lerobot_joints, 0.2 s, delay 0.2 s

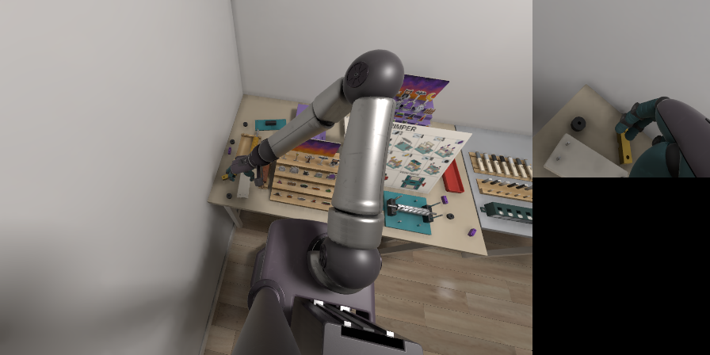R joints -7 57 35 113 69 6 -140, 331 335 120, -1 0 -100, -10 100 0, 62, tips 15 8 124, 23 86 125, 6 85 125, -10 41 66, -21 39 60. Torso joints 867. Base. Camera 3 168 880, 42 8 -90, 19 -98 0
{"j1.pos": -6.9, "j2.pos": 56.7, "j3.pos": 35.1, "j4.pos": 113.4, "j5.pos": 69.5, "j6.pos": 6.4, "j7.pos": -139.6, "grip.pos": 65, "thumb_x.pos": 15.1, "thumb_y.pos": 8.3, "thumb_z.pos": 124.3, "index_x.pos": 23.3, "index_y.pos": 85.5, "index_z.pos": 125.5, "middle_x.pos": 6.4, "middle_y.pos": 85.0, "middle_z.pos": 125.3, "ring_x.pos": -10.2, "ring_y.pos": 40.8, "ring_z.pos": 65.5, "little_x.pos": -21.4, "little_y.pos": 39.3, "little_z.pos": 59.5, "t1.pos": 867.1, "forward.pos": 0.0, "left.pos": 0.0, "turn_left.pos": 0.0}

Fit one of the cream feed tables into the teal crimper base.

{"j1.pos": -4.8, "j2.pos": 60.1, "j3.pos": 37.9, "j4.pos": 112.8, "j5.pos": 69.3, "j6.pos": 3.1, "j7.pos": -142.2, "grip.pos": 65, "thumb_x.pos": 15.3, "thumb_y.pos": 8.0, "thumb_z.pos": 124.3, "index_x.pos": 23.3, "index_y.pos": 85.7, "index_z.pos": 125.5, "middle_x.pos": 6.3, "middle_y.pos": 85.2, "middle_z.pos": 125.3, "ring_x.pos": -10.2, "ring_y.pos": 40.7, "ring_z.pos": 65.5, "little_x.pos": -21.1, "little_y.pos": 39.4, "little_z.pos": 59.6, "t1.pos": 867.1, "forward.pos": 0.1, "left.pos": -0.1, "turn_left.pos": 0.0}
